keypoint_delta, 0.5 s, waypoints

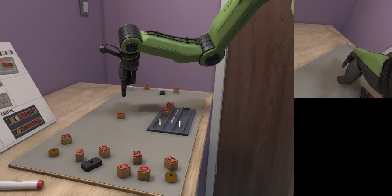R -82 233 860, -7 100 1, -2 -2 100, 19, tips 15 23 124, 15 71 126, 7 43 74, -10 40 66. Base. Camera 320, 0 29 96, 100 0 0

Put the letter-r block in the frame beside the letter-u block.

R435492549477497492525504486t500500500i500500500m500500499r500500499 B500500500
